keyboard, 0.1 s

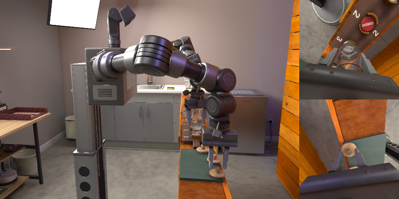R 228 379 757, 0 100 0, -99 0 14, 34. L 224 336 1120, 0 100 0, 96 0 29, 68. Base. Camera 1431, 0 19 98, 100 1 0

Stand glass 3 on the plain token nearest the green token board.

R> f5 L> f4 x10
